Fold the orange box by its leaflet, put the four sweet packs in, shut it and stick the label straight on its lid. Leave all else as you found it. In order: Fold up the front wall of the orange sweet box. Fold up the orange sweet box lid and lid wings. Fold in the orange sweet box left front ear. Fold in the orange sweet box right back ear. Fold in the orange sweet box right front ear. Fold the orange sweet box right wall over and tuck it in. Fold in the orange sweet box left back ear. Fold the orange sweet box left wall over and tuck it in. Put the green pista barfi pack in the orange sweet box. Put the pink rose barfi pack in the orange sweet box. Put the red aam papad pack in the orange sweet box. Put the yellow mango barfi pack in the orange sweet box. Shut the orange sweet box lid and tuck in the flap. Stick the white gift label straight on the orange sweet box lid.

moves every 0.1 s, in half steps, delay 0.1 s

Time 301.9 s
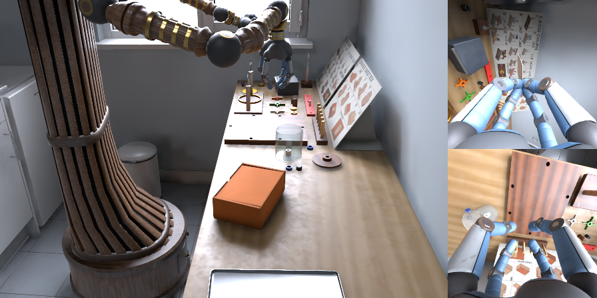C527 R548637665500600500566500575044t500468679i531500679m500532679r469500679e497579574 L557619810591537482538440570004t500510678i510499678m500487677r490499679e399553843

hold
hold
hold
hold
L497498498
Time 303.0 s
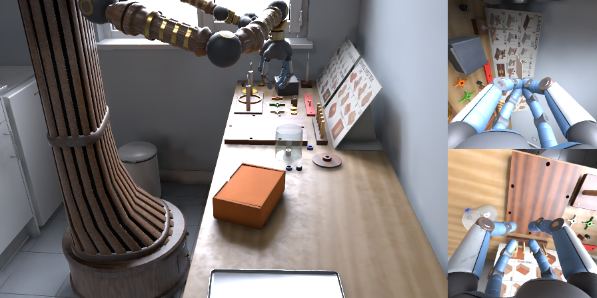C527 R548637665500600500566500575044t500468679i531500679m500532679r469500679e497579574 L557619810591537482538440570004t500510678i510499678m500487677r490499679e399552843

B499478473
Lt500491495i488504493m500509495r513501492 B498467459
B497457447
B496450438
Li489503494m500507496 B496446433
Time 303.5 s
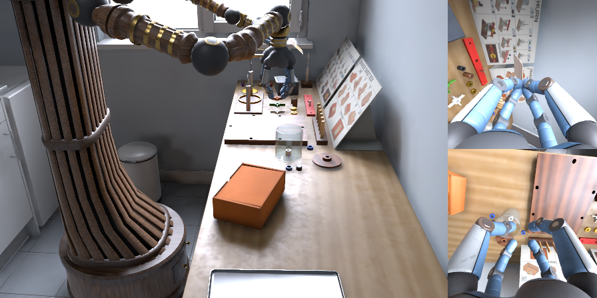C527 R545637622500600500576500565044t500468679i531500679m500532679r469500679e478579533 L576619764587537468549440564003t500511679i510500678m500487677r490500679e428551816

R495496504 B495444430
B495444430
B495447433
B496452439
B497459448
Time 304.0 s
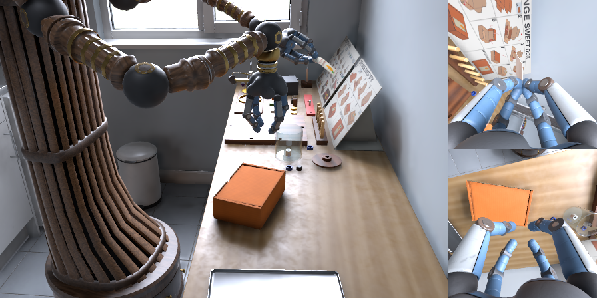C527 R527637554500600500589500545044t500468679i531500679m500532679r469500679e446579489 L590619684577537449562440550004t500511679i510500678m500487677r490500679e456552776

Lm501507496 B498469459
B499480473
B500491488
Li489504493m499509494
hold
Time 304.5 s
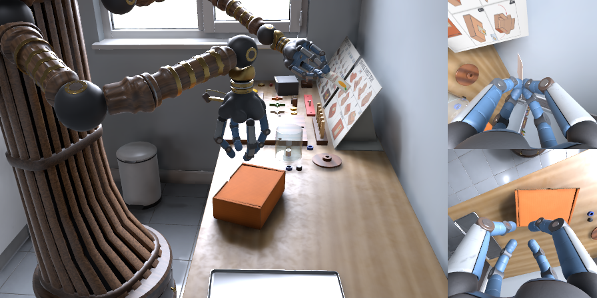C527 R510637519500600501594499533044t500468679i531500679m500532679r469500679e421579466 L590618639570537439568440542004t500511679i511500678m501487677r490500679e470552749

Lm500509495
Li489504494
hold
hold
hold
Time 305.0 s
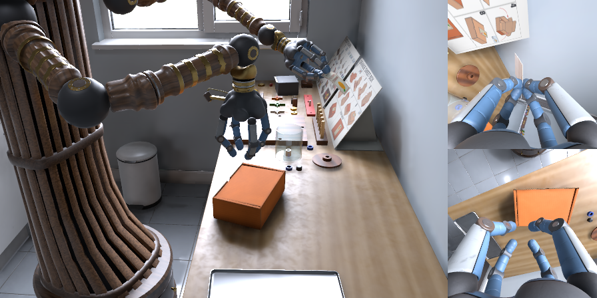C527 R511637519500600500594500533044t500468679i531500679m500532679r469500679e421579466 L591619640570537439568440542003t500511679i511500678m500487677r490500679e470551749

Li490504494
hold
R498500499 L495498496
R512516491 L479500477
R528538483500498500500 L459502452
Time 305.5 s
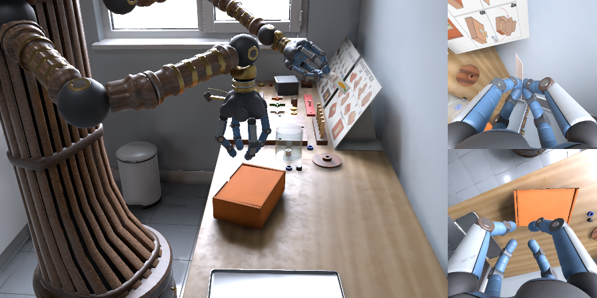C527 R511637520500600500594500533044t500468679i531500679m500532679r469500679e422579466 L591619641570537439568440542003t500511679i511500678m500488677r490500679e470552749

R545556476 L443506433
R555566473500498497500 L434508424
R552566474500498497500e531512533 L432508420502500501500m500510494
R544556478498498499500 L432508420
R528532486 L431508419
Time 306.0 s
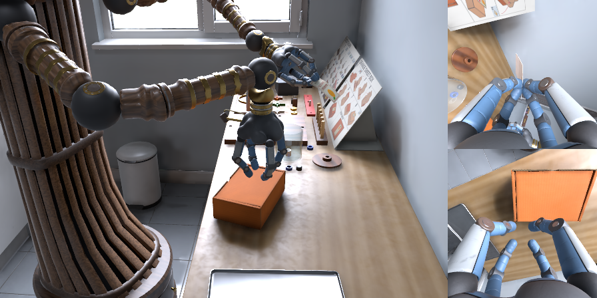C527 R523653514499600501594501535044t500468679i531500679m500532679r469500679e427583473 L576621623570537439568440542003t500511679i511500678m500488677r490500679e474551745

L430508420
R497498498 L428508419i491504495
L429510418499500502500
L432512420
L434514421502500501500
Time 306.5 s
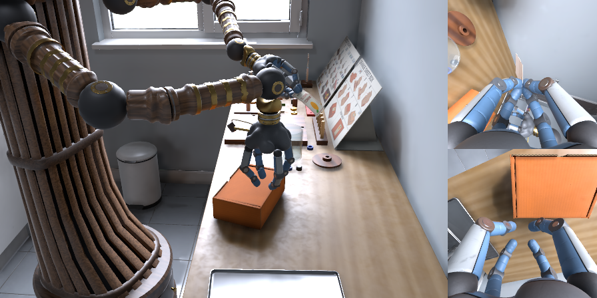C527 R527657512500600500594500535044t500468679i531500679m500532679r469500679e429584475 L555625599570538439569441542003t500511679i511500678m500488677r490500679e485559734

L434520421
L432524420e544548433
L433528423e540556425
R497498500 L433530423e537558423
L433534426e530566420
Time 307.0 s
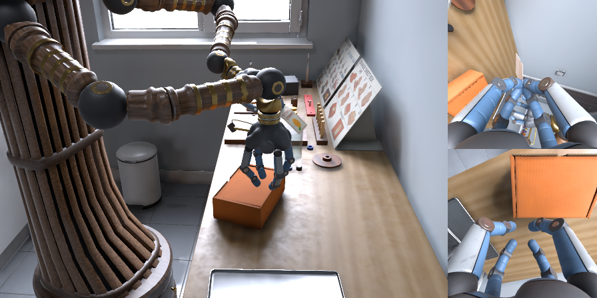C527 R527657512500600500594500535044t500468679i531500679m500532679r469500679e429583475 L537632577570538440569441542003t500511679i511500678m500488677r490500679e496572716

L435538427502500501500
L436540425
L436538425
L435538427m500511493
L436540428500498500500
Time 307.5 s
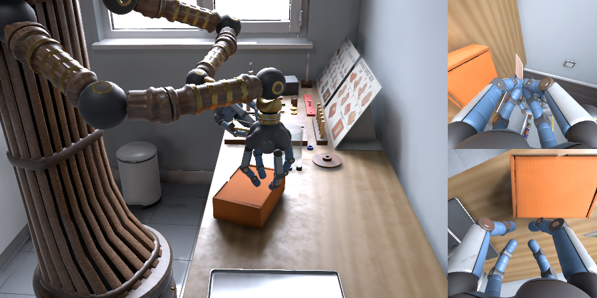C527 R527657512500600500594500535044t500468679i531500679m500532679r469500679e429584475 L522641559569539440569441541003t500511679i511500678m500488677r490500679e500587697

L442546434
L449550442t500491495i492503496
L466552462
L485550484e491524478
L496532499
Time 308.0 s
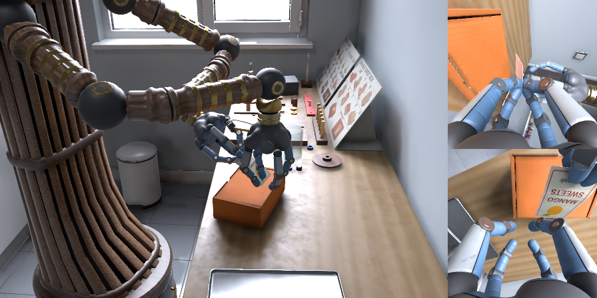C527 R527657512500600500594500535044t500468679i531500679m500532679r469500679e429583475 L508655542570539441569441542003t500511679i511500678m501488676r490500679e498605677

hold
L499500502
hold
hold
hold
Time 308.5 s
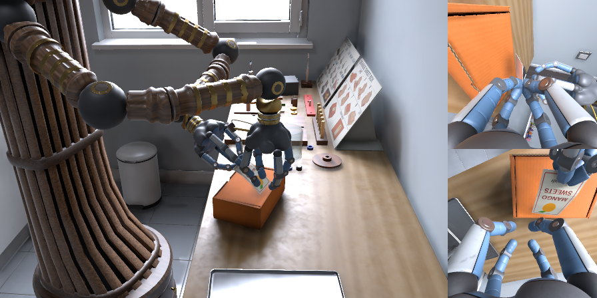C527 R527657512500600500594500535044t500468679i531500679m500532679r469500679e429583475 L507659542570539440569441542003t500511679i511500678m501488676r490500679e497606676

hold
L500498500
hold
hold
L496512505500496503500
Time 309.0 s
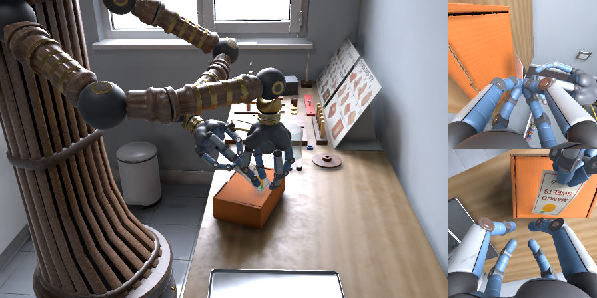C527 R527657512500600500594500535044t500468679i531500679m500532679r469500679e429583475 L508659542570539440569441542003t500511679i511500678m501488676r490500679e497606676

R496500505 L493524510502490504500t500487492i486504491m500516489r518500488
R489510534504500508500 L491524508504492505500t500484490i481504488m500520486r523500485
R481520566508500516500 L489522504502498507500m500520486
R477526578508500519500 L492520504502500507500i481503488r523500485
R478528576508500519500 L494520505504500505500m500520487
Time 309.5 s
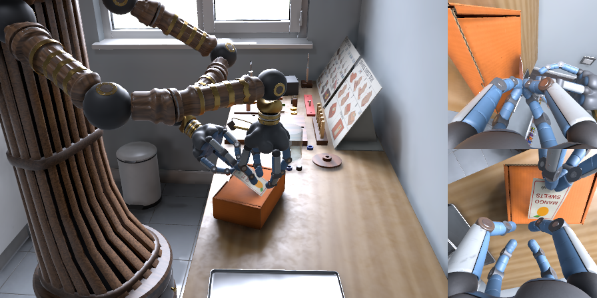C527 R524660522492600504593506535044t500468679i531500679m500532679r469500679e434587481 L506666543571544444570443544002t500510678i510500678m501489675r491500678e495610675

R482532561506498515500 L493516502502500504500r523501484
R484534545504498511500e523512537 L494514501502500504500
R487536525502500507500 L494514501502500504500
R494532508 L494512501502500504500m500519487r523500485
R497524500
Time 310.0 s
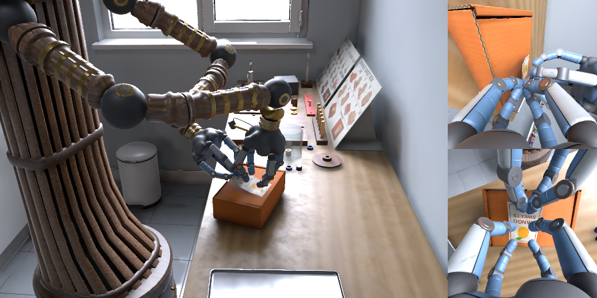C527 R520669534481598508592515536044t500468679i531500679m500532679r469500679e437590489 L505670544569548445572445543001t500510678i510500678m501489676r491500678e494611675

R497516500
R497514500
R497512500 Li482503489r523501484
hold
Lt500487492i485502491m500516490r519500487
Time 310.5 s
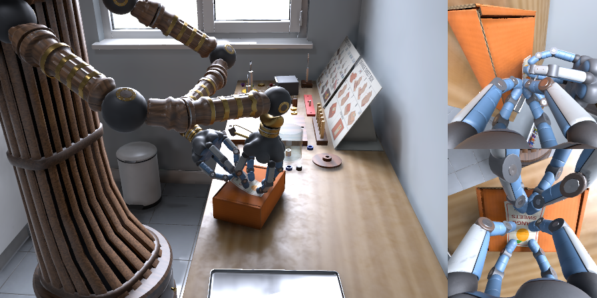C527 R521674534481598508592515536043t500468679i531500679m501530678r470499678e437592490 L505671544568549446572446543001t500510678i511500678m501489675r490500678e494611675

Rm499501501 Lt500496497i495501497m500505497r507500496
R494506501m498502502r498501501 Lt500501500i501500500m500499500r499500500
Lt500501500i501500500m500499500r499500500
Lt500501500i502500500m500498500r499500500
Rr498502502 L500500500t500502499i502500499m500498499r498500499
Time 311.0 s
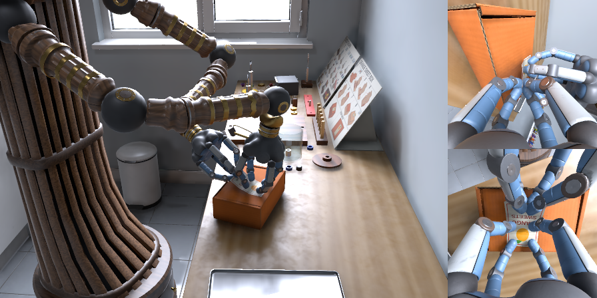C527 R521674534482598508592514536042t500468679i531500679m501530678r470499678e437593490 L505671544568549446572446543006t500512679i512500678m501487676r488500679e494611675

Rm498503502 Lt500505499i506500500m500495500r494500499
Rr497502502 Lt500505500i507501501m499495502r494500500
Rm498503502 Li508501502m499496503
Rr497502502 Li507502502m499497503
Rm498503502 Li506501501m499498501
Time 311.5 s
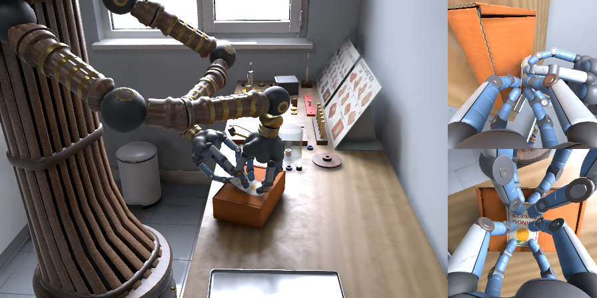C527 R520674534482598508592514536043t500468679i531500679m501531678r470499678e437593490 L505671544568549446572446542017t500518679i517499678m501481678r482500679e494611675

R496508499r496503502 Li504502501
Rm498504502 L499498502t500504500i507502501m499496500r496500500
L496494502m499495500
Rr495503501 L492492504i507502502m500497500
Rr495503501 L490490503t500505500i505500501m500496500r495500500
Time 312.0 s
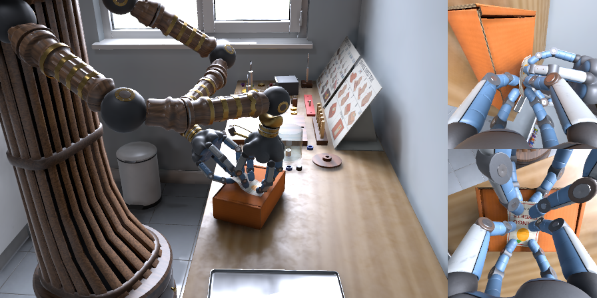C527 R520673534482598508592514536043t500468679i531500679m500531679r470499679e437593490 L505670544569549446572446543026t500522679i525501679m499476679r479500679e494611676

Rr494503502 L490488503t500504500i501499500m500498500
Rr495503502 L490488503t500506500i502499499m500495500r493500500
L488490506m500497500
Rr495503502 L477490518
Rm498505502 L469488535500500503500
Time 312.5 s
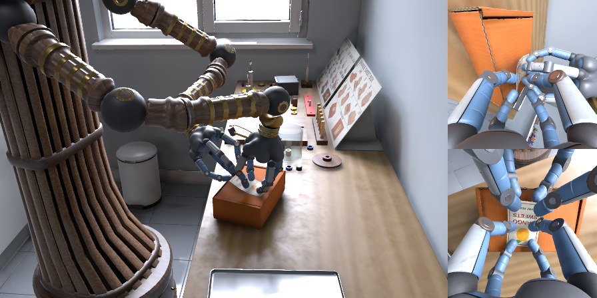C527 R521674535482598508592514536043t500468679i531500679m500530678r469500678e437593490 L502668546568549446572446543038t500529679i528500679m500471679r471500679e494610677

Rm497505503r494503503 L487486560501500506500
R496506499 L512486584502500507500
R496494499m498505503 L526486596504500508500
R496482499500500500500 L528488600506500509500
R489486502494500491500m499504501 L529488599506500509500
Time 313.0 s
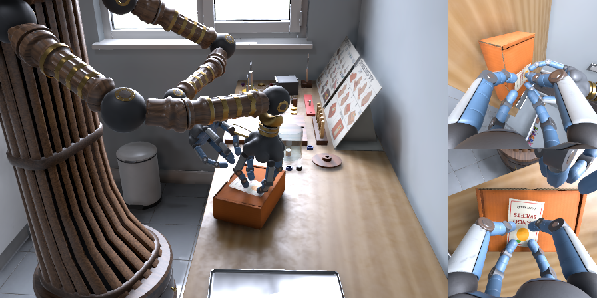C527 R520672535482598508592514536046t500468679i531500679m498534681r465502681e436592489 L503664566565554447576449541038t500529679i529500679m500471679r471500679e494599700

R479494505490500480500m501498498r503498498e472504467 L527486595504500508500
R473500510491500476500m502496498r504497498e466510462 L521486585504500508500
R476502509492500477500r504498498 L518488570504500505500
R485510504495500486500m501498499 L511496538
R496514499 L503498510502500501500
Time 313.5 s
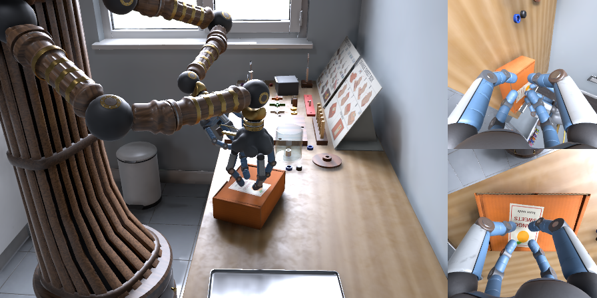C527 R516672536500600500593500536044t500468679i531500679m500532679r468500679e428595480 L509662589562560448579453540038t500529679i529500679m500471679r471500679e490583720

R500518500
R498520499
hold
R493508500 L497500500
R494496501m499501501r499500501
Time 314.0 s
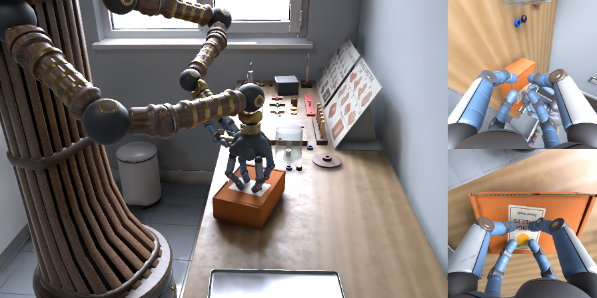C527 R516675536501600500593499536043t500468679i531500679m501530678r469500678e428596481 L509662590561560449579453539038t500529679i529500679m500471679r471500679e491582719

R494482501m499501501
R482482507
R468488513
R460494513e488502489
R464496511
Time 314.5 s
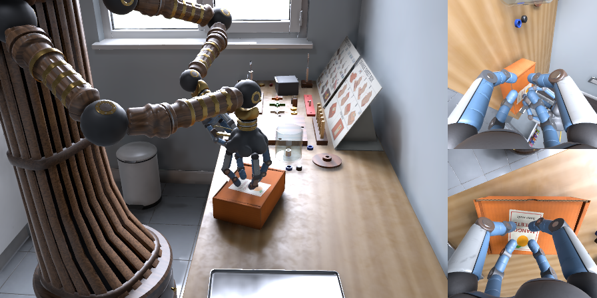C527 R512672538500600500593500536044t500468679i531500679m500532679r468500679e425597478 L509662590561560449579453539038t500529679i529500679m500471679r471500679e491582720

R478506509
R492514504
R498518499
R498518499
R497510498
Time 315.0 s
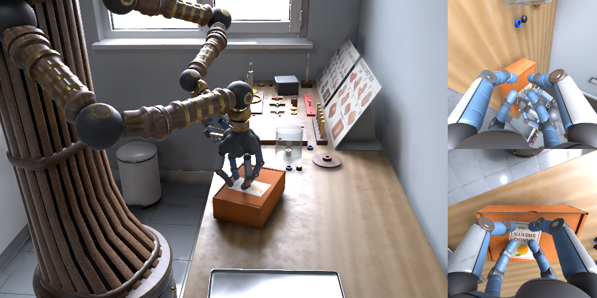C527 R509675540500600500593500536043t500468679i531500679m500531679r469499678e424598478 L509662590561560449579453539038t500529679i529500679m500471679r471500679e491582720

hold
Rr500501501
hold
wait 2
R496482499r499502501 L504496505
R495456494t500497500i504500500m499505501r494502501 L506492512
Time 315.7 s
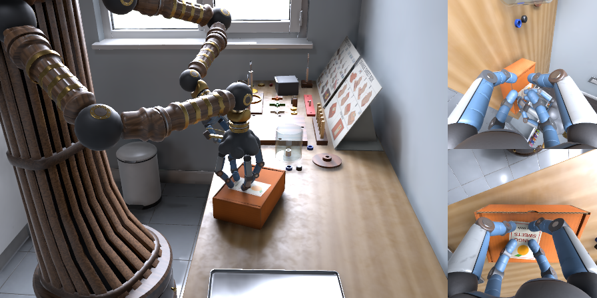C527 R508675540501600500593500536044t500468679i531500679m500531679r469500679e424598478 L509662590561560449579453539038t500529679i529500679m500471679r471500679e491582720

R498438469m500504500r496500500e500466480 L508490516e500476510
R498436446m500502500e491460468 L508490519
R498442432t500495500i506500500m500505500r495499500 L510490520
R500452426t500497500i503500500m500503500r497499500 L513490522
R502456424t500492500i507500500m500508500r493500500 L513490522
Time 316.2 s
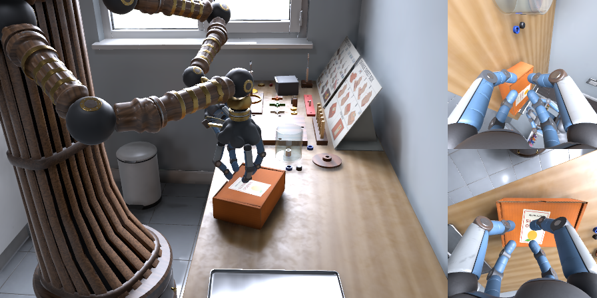C527 R508661530500600500593500536052t500464679i536500679m500536679r464500679e421591471 L512660594561560449579453539038t500529679i529500679m500471679r471500679e490577724

R500458426t500497500i503500500m500503500r497500500 L513490522
R499460427t500493500i507500500m500507500r493500500e483470472 L512490521
R499460427t500498500i503500500m500503500r497500500 L510490517
R498462432t500493500i508500500m500507500r492500500 L508492516
R499468442t500493500i507500500m500507500r493500500 L508494513
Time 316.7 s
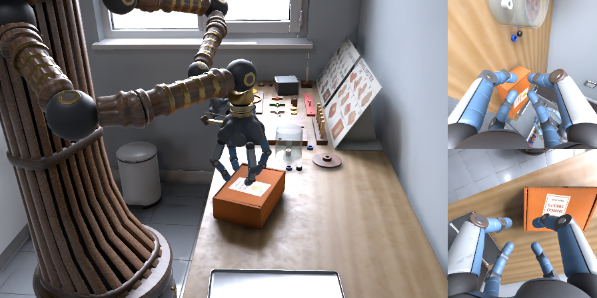C527 R509648507500600500593500536069t500456679i544500679m500544679r456500679e414583462 L517657601561560449579453539038t500529679i529500679m500471679r471500679e487570730

R498482466r494500500 L502496507
hold
R497498500498502499500
Ri501500500
L497498500
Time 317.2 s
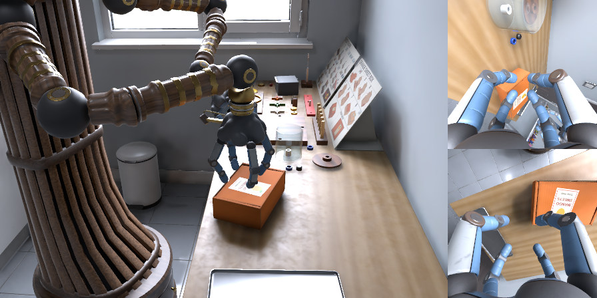C527 R509645501500600500594500535082t500449679i550500679m500551679r449500679e413582460 L518657602561560449579453539038t500529679i529500679m500471679r471500679e486569731

hold
hold
L498498499
hold
R497500498
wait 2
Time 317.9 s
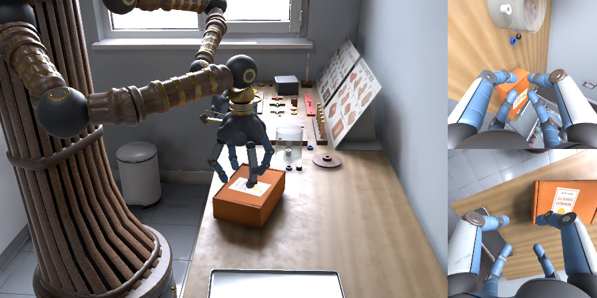C527 R509645501500600500594500535082t500449679i551500679m500551679r449500679e412582460 L518657602561560449579453539038t500529679i529500679m500471679r471500679e486568731

R497498500
hold
hold
hold
hold
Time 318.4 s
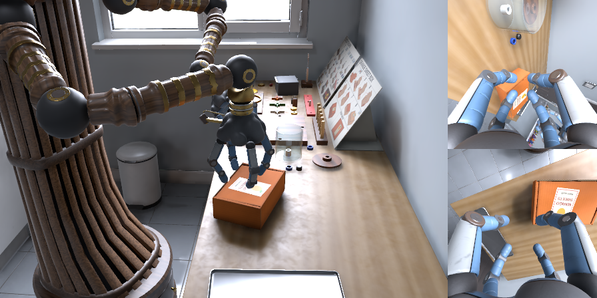C527 R509645501500600500594500535082t500449679i551500679m500551679r449500679e412582460 L518657602561560449579453539038t500529679i529500679m500471679r471500679e486568731

hold
hold
hold
hold
hold
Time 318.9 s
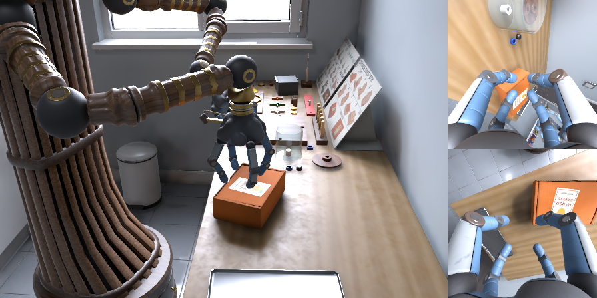C527 R509645501500600500594500535082t500449679i551500679m500551679r449500679e413582460 L518657602561560449579453539038t500529679i529500679m500471679r471500679e486568731

done
